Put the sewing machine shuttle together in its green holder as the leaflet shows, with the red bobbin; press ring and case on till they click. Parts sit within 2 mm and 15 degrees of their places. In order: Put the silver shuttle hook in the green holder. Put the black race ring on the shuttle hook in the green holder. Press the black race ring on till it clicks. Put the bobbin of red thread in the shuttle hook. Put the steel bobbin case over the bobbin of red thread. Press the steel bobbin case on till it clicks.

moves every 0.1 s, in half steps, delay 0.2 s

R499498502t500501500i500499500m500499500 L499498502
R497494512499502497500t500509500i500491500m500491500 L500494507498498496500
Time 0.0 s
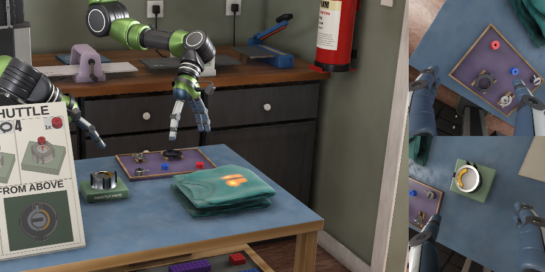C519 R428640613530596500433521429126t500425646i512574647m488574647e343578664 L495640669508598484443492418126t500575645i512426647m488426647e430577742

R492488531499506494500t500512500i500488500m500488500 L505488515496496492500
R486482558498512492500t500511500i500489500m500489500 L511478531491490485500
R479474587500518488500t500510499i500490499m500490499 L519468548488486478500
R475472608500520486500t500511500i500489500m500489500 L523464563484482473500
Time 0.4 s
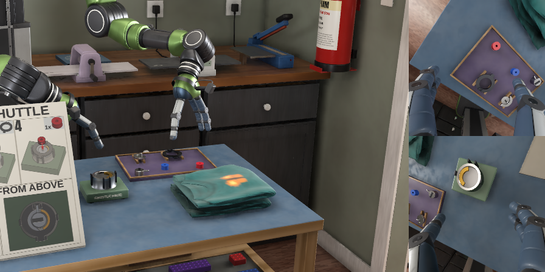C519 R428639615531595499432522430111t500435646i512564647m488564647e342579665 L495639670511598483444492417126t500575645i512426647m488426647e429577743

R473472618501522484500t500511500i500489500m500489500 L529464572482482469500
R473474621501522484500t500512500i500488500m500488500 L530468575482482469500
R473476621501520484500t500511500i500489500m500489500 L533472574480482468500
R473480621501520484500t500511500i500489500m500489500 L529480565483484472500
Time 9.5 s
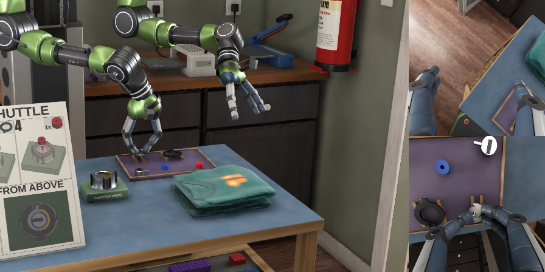C519 R462650660490599496407490465015t500484646i512516647m488515647e373579691 L535630686541584465447490416126t500575645i512426647m488426647e447581763

hold
hold
hold
R497492501497500492500
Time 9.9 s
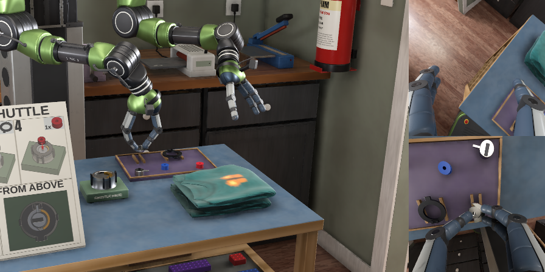C519 R462647660490599496407490465015t500484646i512516647m488515647e373579691 L535630686541584465447490416126t500575645i512426647m488426647e447581763

R496486500495498482500
R493478496492498471500
R490474493490498462500
R487470485486498455500
R484470479485498453500
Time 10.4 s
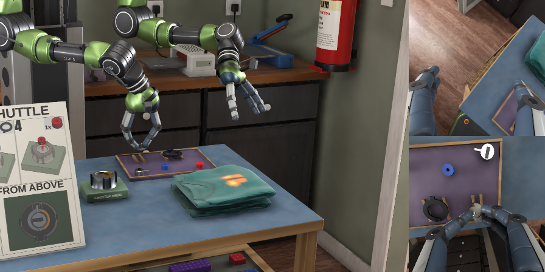C519 R462645660498600494406496465014t500484646i512516647m488515647e369580693 L535630686541584465447490416126t500575645i512426647m488426647e447581763

R483470467484498452500
R479472456481500453500
R473472438477500455500
R467472417475500461500
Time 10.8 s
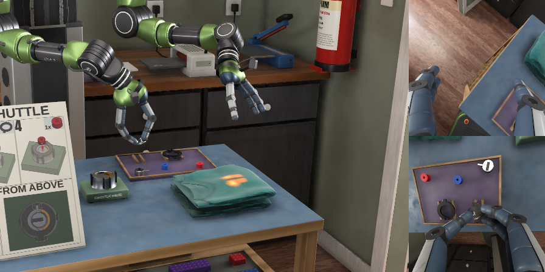C519 R461641657522597487409516463014t500484645i512516647m488515647e357581698 L535630686541584464447490416126t500575645i512426647m488426647e447581763

R462476397476502472500
R459480380476504486500
R457488370479504498500
R457492365483504507500
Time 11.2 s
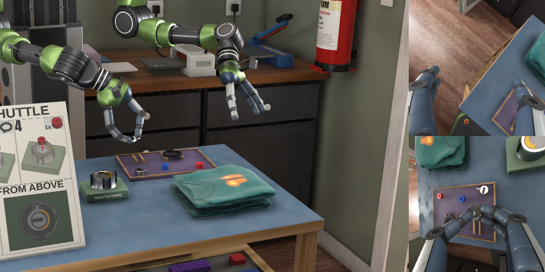C519 R457636644543587476414531460014t500484645i512516647m488515647e350581703 L535630686541584464447490416126t500575645i512426647m488426647e447581763

R459498371492504521500
R463504381503504530500
R469506400512504539500
R476508421519504543500
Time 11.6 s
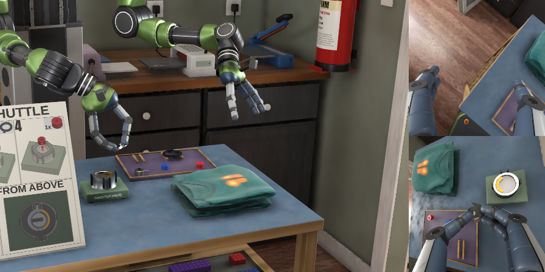C519 R450635623541585467413526459014t500484645i512516647m488515647e356581699 L535630686541584465447490416126t500575645i512426647m488426647e447581763

R483506440523504545500
R488506456527504545500
R492508467528502543500
R495508478529502541500
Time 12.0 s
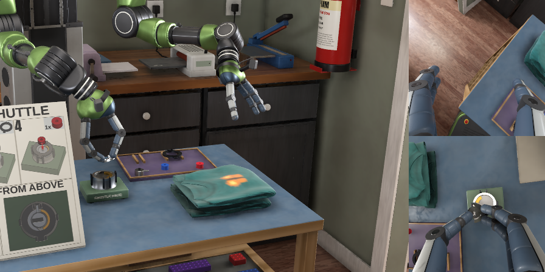C519 R446637609521594474408510462014t500484645i512516647m488515647e366580686 L535630686541584465447490416126t500575645i512426647m488426647e447581763

R498506486525502535500
R499504493520502528500
R499502497514502518500
hold
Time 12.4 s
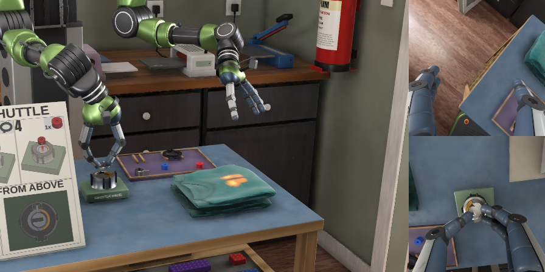C519 R445639605499599489407495463014t500484645i512515647m488515647e376575673 L535630686541584465447490416126t500575645i512426647m488426647e446581763

hold
hold
hold
R498508499
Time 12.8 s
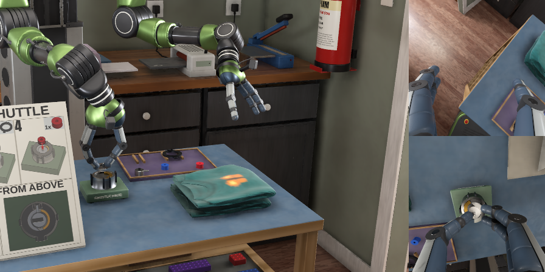C519 R445639604491600495407490464014t500484645i512515647m488515647e380573669 L535630686541584465447490416126t500575645i512426647m488426647e446581763

R498516499499498502500
R498520499
R500518500
R499514502
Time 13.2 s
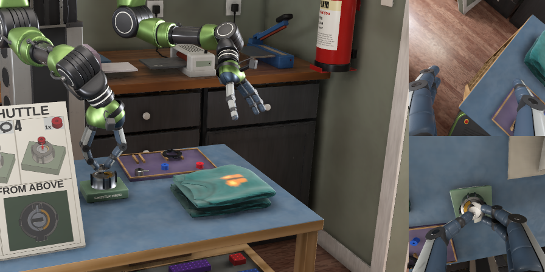C519 R445640604491599495407490463014t500484645i512515647m488515647e380573668 L535630686541584465447490416126t500575645i512426647m488426647e446581763

R499510502
hold
hold
hold
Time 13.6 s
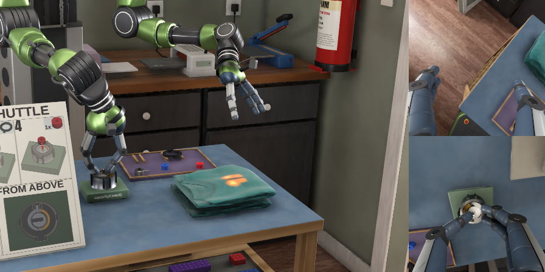C519 R445643604490599495408489463014t500484645i512515647m488515647e381573668 L535630686541584465447490416126t500575645i512426647m488426647e446581763

hold
Rt500504499i500496499m500496499
Rt500501499i500499499m500499499
Rt500497500i500502500m500503500
Rt500496500i500504500m500504500
Rt500495500m500504500
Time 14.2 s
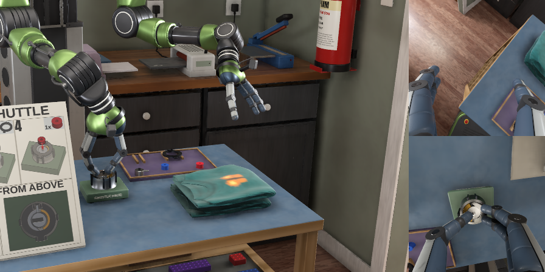C519 R445643604490599495408489463014t500484645i512515647m488515647e381573668 L535630686541584465447490416126t500575645i512426647m488426647e446581763

hold
R497498501t500497501i500501500
R497492501
R497486501
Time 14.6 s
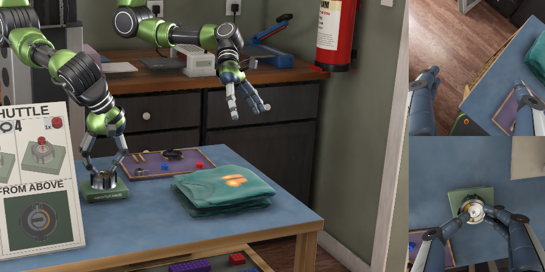C519 R445643604490599495408489463022t500480645i512519647m488519647e381573668 L535630686541584465447490416126t500575645i512426647m488426647e446581763

R499480502t500501500
R499480502
hold
hold
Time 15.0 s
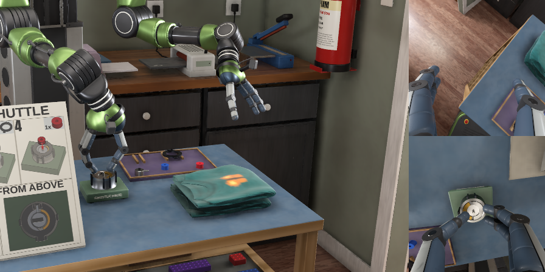C519 R445641604490599495408489463023t500479646i512519647m488519647e381573668 L535630686541584465447490416126t500575645i512426647m488426647e446581763

hold
hold
R499496502496500494500t500492500i500508500m500508500
R498494504491500487500t500490500i500511500m500511500
R499490511483498476500
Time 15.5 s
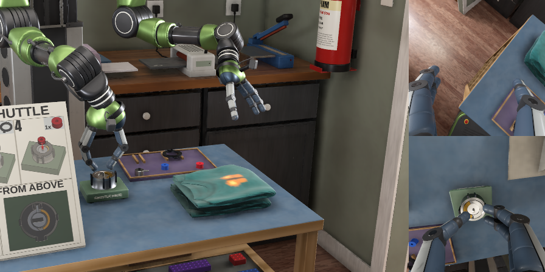C519 R445640604490599495408489463023t500479646i512519647m488519647e380573668 L535630686541584465447490416126t500575645i512426647m488426647e446581763

R501488516477498466500
R505488527473496460500
R512488535470496456500
R521488548471496455500
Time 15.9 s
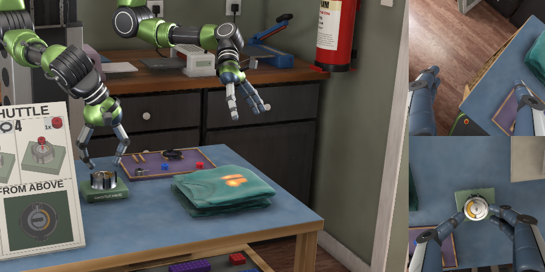C519 R445639605504599486407498463043t500470646i512530647m488530647e376576674 L535630686541584465447490416126t500575645i512426647m488426647e446581763

R532488562473496455500
R543488584479496456500
R556490603485494457500
R565492617497494465500
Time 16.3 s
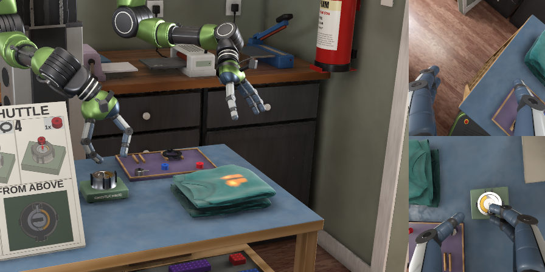C519 R450637613528592471410514459043t500469646i512530647m488530647e366580687 L535630686541584465447490416126t500575645i512426647m488426647e446581763

R571496624504494473500
R574500626511494483500
R576504627514494489500
R578510627520494496500
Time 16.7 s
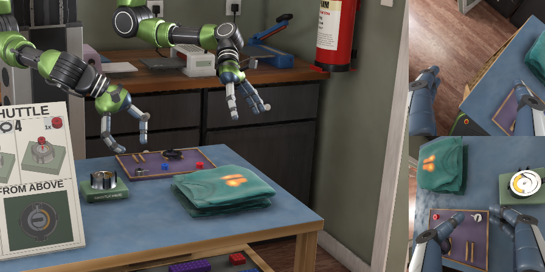C519 R461636631544585470415529456044t500469646i512530647m488530647e358581697 L535630686541584465447490416126t500575645i512426647m488426647e447581763

R577516625522494506500
R572520616523494520500
R564522601524496532500
R552524581524496543500
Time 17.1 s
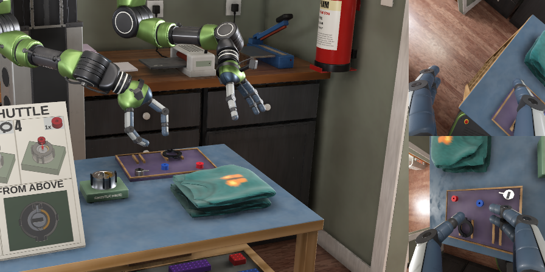C519 R474638651545587480416534457044t500469646i512530647m488530647e359581697 L535630686541584465447490416126t500575645i512426647m488426647e447581763

R541526562522498546500
R530528544518498549500
R523528531516498548500
R514524518513498542500
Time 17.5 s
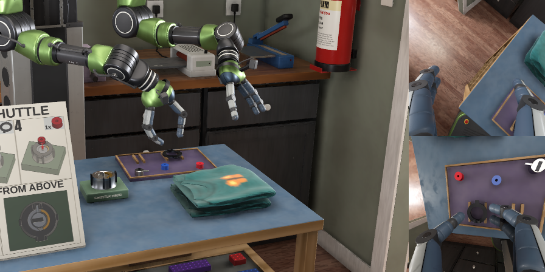C519 R482643664525596492411520459044t500469646i512530647m488530647e370580693 L535630686541584465447490416126t500575645i512426647m488426647e447581763

R506520510510500534500
R502512505506500523500
hold
hold
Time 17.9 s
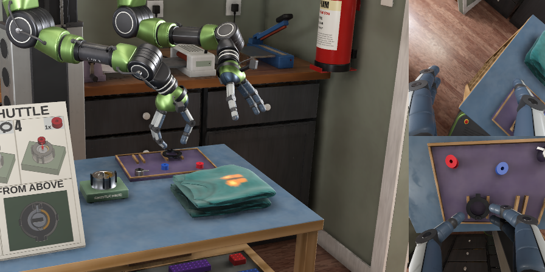C519 R484647667503600499409502459044t500469646i512530647m488530647e385576688 L535630686541584465447490416126t500575645i512426647m488426647e447581763

R497498501500500500500
hold
hold
R496510500
R494520499501498498500
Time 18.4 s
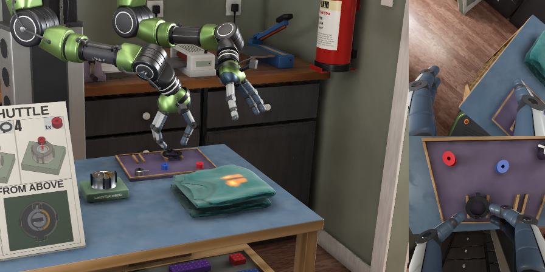C519 R484647667499600500409499459044t500469646i512530647m488530647e388575687 L535630686541584465447490416126t500575645i512426647m488426647e446581763

R494526499
R496526498499498497500
R497520501
R497514501
